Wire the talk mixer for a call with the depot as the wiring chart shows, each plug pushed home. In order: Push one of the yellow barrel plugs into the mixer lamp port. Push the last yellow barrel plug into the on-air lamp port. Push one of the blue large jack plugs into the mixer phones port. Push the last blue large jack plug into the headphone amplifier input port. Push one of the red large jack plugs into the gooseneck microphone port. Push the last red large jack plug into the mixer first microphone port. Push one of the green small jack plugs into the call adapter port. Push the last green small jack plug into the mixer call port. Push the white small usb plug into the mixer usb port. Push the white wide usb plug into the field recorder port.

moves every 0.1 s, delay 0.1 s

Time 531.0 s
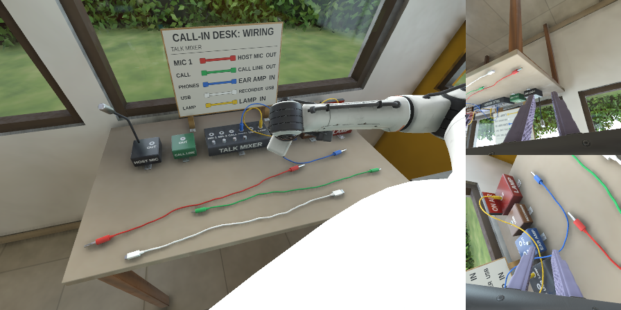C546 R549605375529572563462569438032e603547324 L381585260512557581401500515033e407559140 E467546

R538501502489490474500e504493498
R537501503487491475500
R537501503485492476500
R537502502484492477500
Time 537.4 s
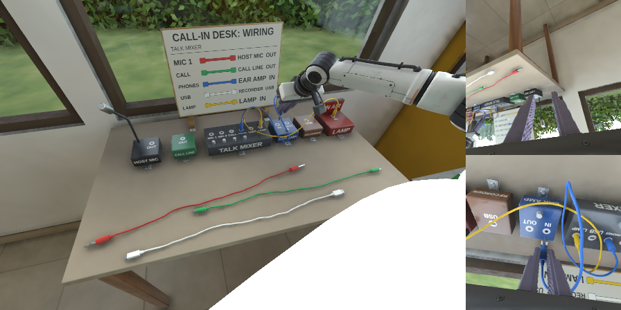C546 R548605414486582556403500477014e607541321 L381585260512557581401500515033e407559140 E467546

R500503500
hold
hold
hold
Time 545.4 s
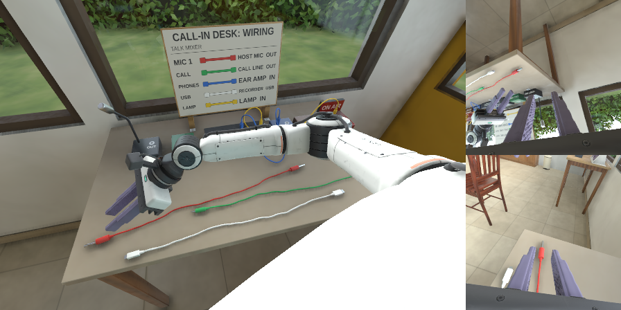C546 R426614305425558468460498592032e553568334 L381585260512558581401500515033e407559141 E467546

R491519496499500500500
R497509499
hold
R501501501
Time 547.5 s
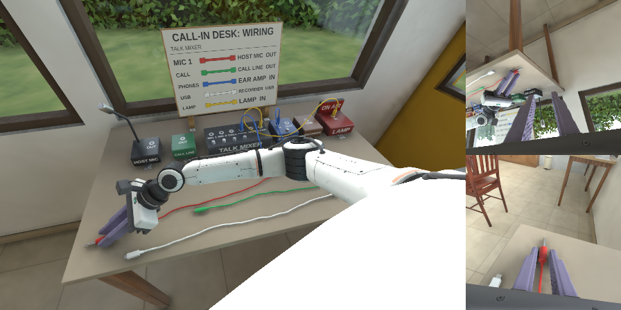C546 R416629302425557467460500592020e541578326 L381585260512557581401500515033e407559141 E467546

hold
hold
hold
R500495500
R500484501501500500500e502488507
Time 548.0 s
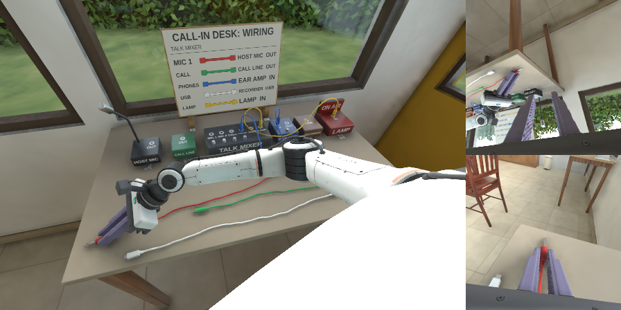C546 R416629302425557467460500592014e541578326 L381585260512557581401500515033e407559141 E467546

R501468502505499502500
R502460503510498502500
R504459508518495503500
R506462514525493504500
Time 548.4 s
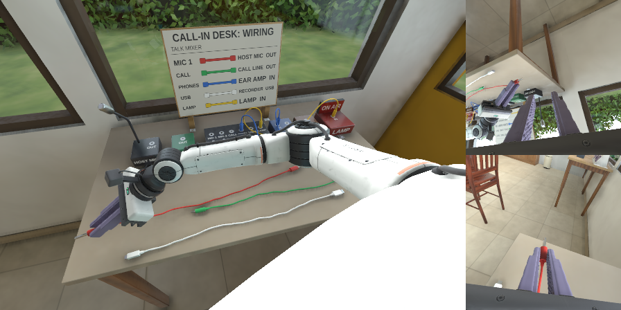C546 R418613304424559474457483589014e543568332 L381585260512557581401500515033e407559141 E467546

R509469521528492504500
R512476527529491502500e509473511
R513484532530490500500e509472510
R514490534530490498500e509475508
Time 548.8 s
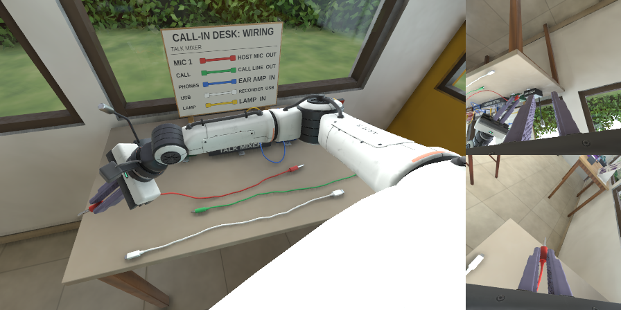C546 R422602315424564492447446566014e547556337 L381585260512557581401500515033e407559141 E467546

R515493536529490496500e508477506
R515495537529489495500e508478505
R515496538528488493500e506478504
R516496538527488491500e504478503
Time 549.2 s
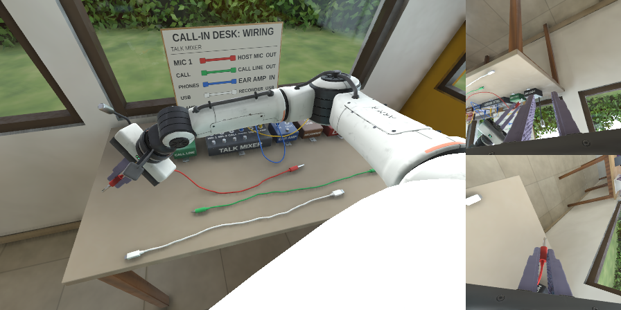C546 R428600329427568507437430532014e550548339 L381585260512557581401500515033e407559141 E467546

R515495539526488490500e502478502
R516496539525488488500e503477502
R516496539524487487500e500478501
R515495540523486486500
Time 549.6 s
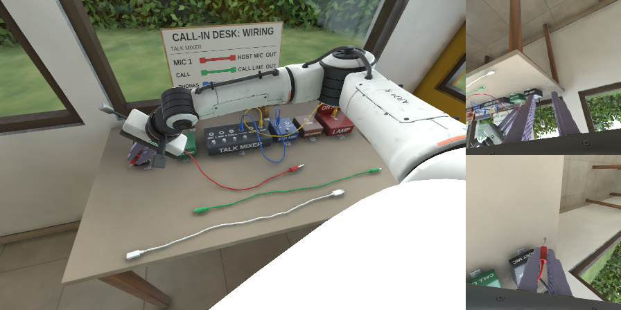C546 R435597347436574522423436491014e552538340 L381585260512558581401500515033e407559141 E467546

R512494541522485485500
R508497542520485483500
R501497542519485482500
R494499541518484482500
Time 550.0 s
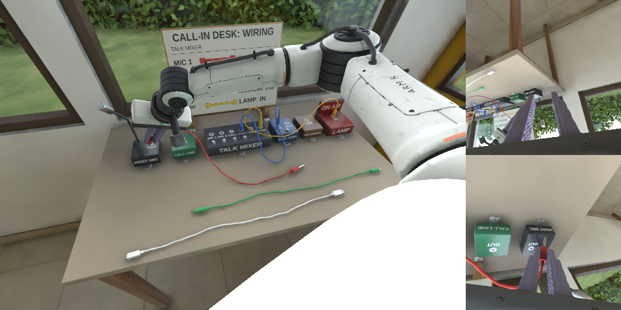C546 R439596365448579534418464456014e550531340 L381585260512557581401500515033e407559140 E467546

R484503539515485483500e461493492
R476506537513486484500
R477514529509490489500
R483522519505495494500
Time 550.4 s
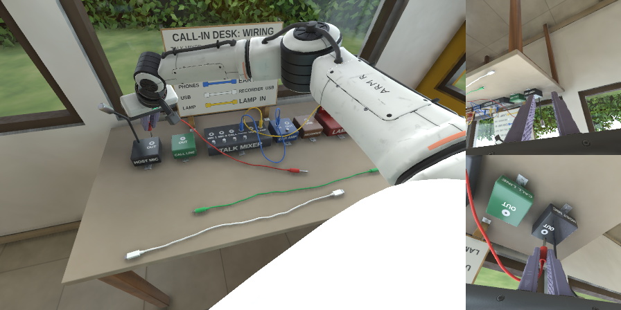C546 R432598382460582540425496434014e533529337 L381585260512557581401500515033e407559141 E467546

R491521510
R496515503
R499508500
hold
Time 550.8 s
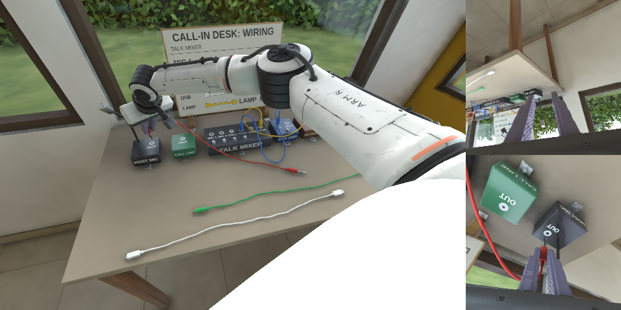C546 R428606386461582542427500432014e524535333 L381585260512557581401500515033e407559141 E467546

hold
hold
R499504500
R497511499
R496513498
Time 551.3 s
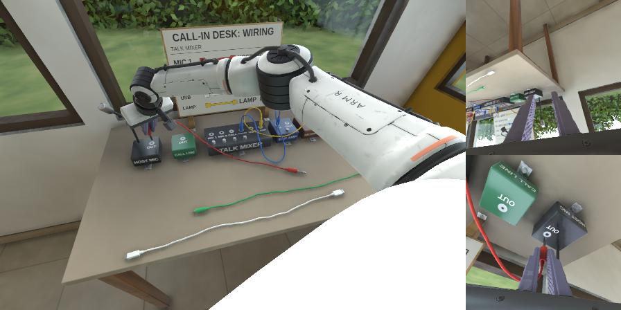C546 R428607386461582541427500432014e524536333 L381585260512557581401500515033e407559141 E467546

R498511499
R500508500
R500508499
R500508499
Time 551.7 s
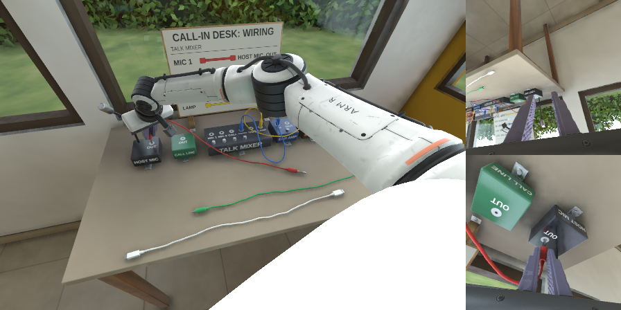C546 R427611385461582542427500432014e522539333 L381585260512557581401500515033e407559141 E467546

R500510500500500500500
R500512500
R500511500
R501510499
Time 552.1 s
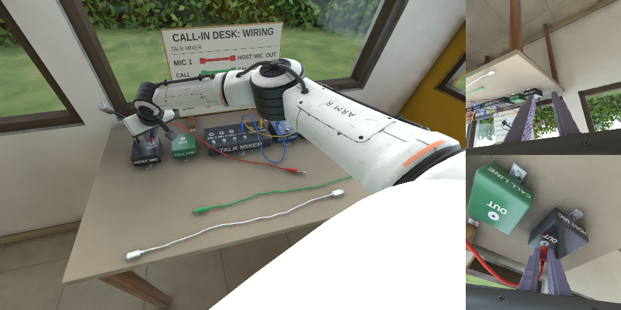C546 R427614386461582542427500432014e522541333 L381585261512557581401500515033e407559141 E467546

R501512499
R501513500
R501514499
R501515499498500498500
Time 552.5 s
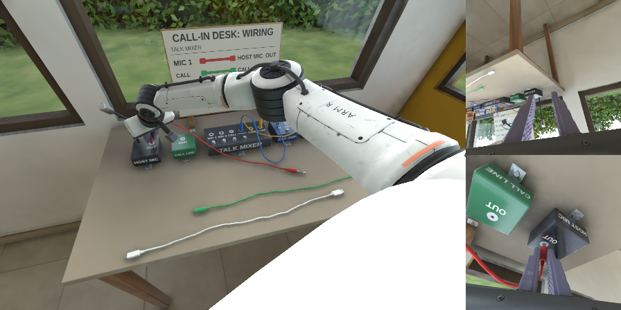C546 R427615386460581543427500432014e522541333 L381585261512557581401500515033e407560141 E467546

R501515499
R501512499
R501513499498500498500
R501513499
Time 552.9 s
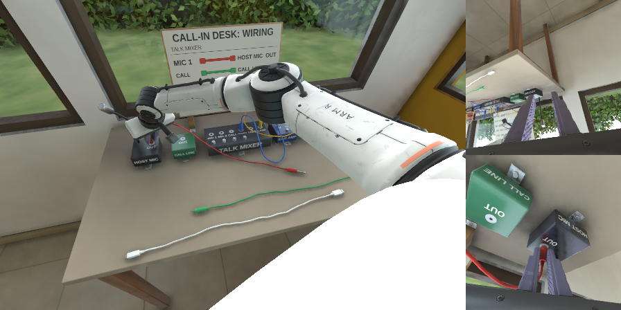C546 R427616386460581543427500432014e522542333 L381585261512557581401500515033e407560141 E467546

R501512499
R501513499498500498500
R501513499
R501514499
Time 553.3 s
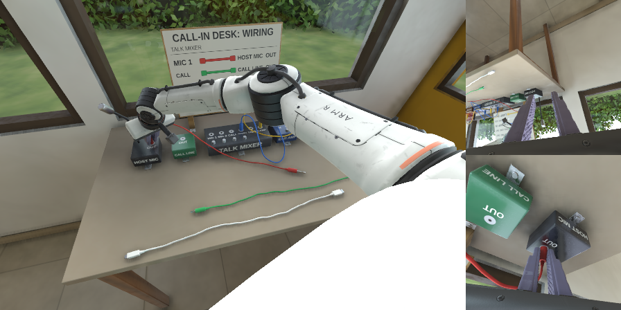C546 R427617386461582542427500432014e521543332 L381585261512557581401500515033e407560141 E467546

R501515499
R502516499
hold
hold
R500502500
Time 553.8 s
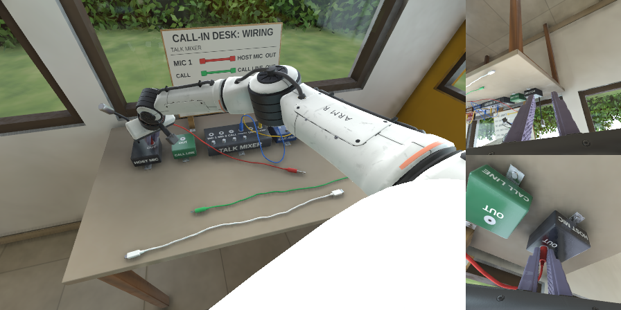C546 R427617386461581542427500432014e521543333 L381585261512557581401500515033e407560141 E467546

hold
hold
hold
R500502500499500500518
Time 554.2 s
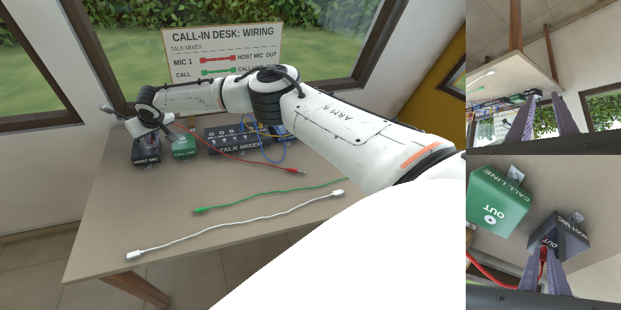C546 R427617386462583541427500432014e521543332 L381585261512557581401500515033e407559141 E467546

hold
hold
hold
hold
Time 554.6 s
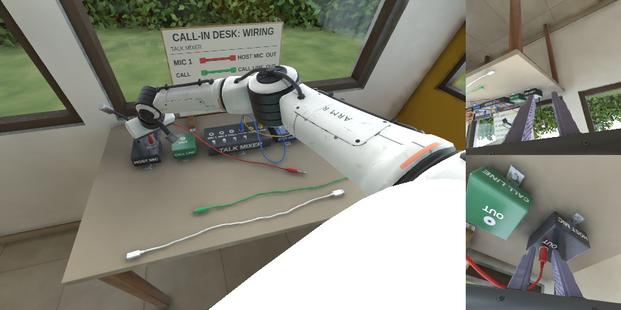C546 R427618385462583541427500432032e521543332 L381585260512557581401500515033e407559140 E467546

hold
R501498499
R503494497
R507488494
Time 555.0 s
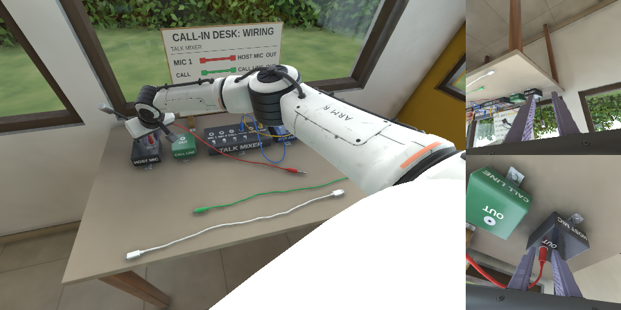C546 R428617385462583541427499432032e521543332 L381585260512557581401500515033e407559140 E467546

R511482488
R518479480501500499500
R526479472503500497500e529474510
R533482467505500493500e526474507
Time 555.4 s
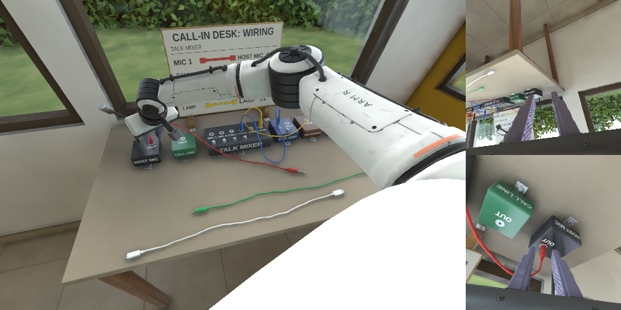C546 R434609378462583542427501432032e529536336 L381585260512557581401500515033e407559140 E467546

R538488466509500488500e514475502
R542494470511500484500e506478499
R545496478510500480500e499481497
R549498486508500477500e495483496
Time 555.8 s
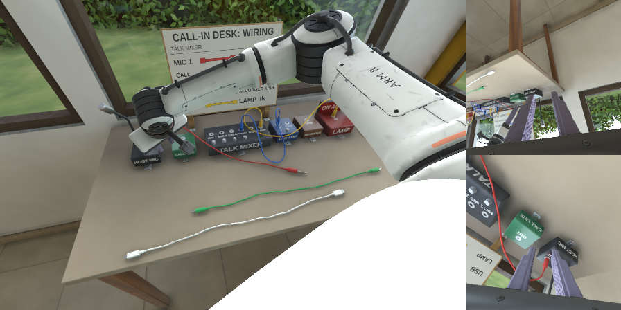C546 R451604365477581554430524433032e537525337 L381585260512557581401500515033e407559141 E467546

R551501491506501475500e492485495
R551502496503501474500
R551502499500501474500
R552502500497501474500
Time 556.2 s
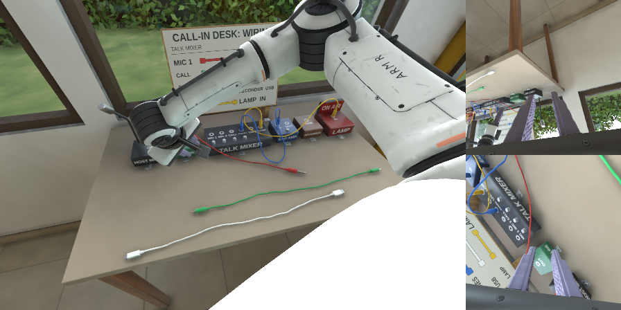C546 R473604362506580560444553436032e536519336 L381585261512557581401500515033e407559141 E467546

R551501501494502474500
R550501501491502475500
R550502501487502476500e504500501
R549502501485503478500e507501502
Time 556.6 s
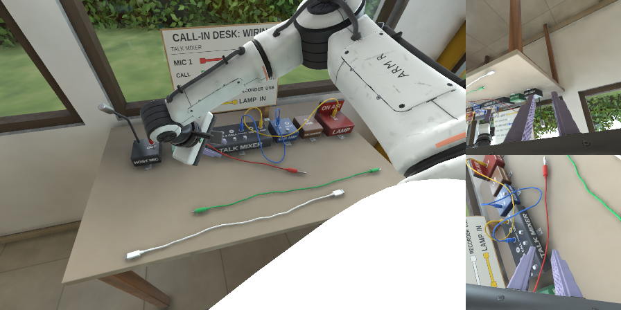C546 R496604362537577552465563431032e537518336 L381585260512557581401500515033e407559141 E467546

R547501501483503481500e510503503
R547502501480503483500
R546501502479503486500
R545502502478503489500
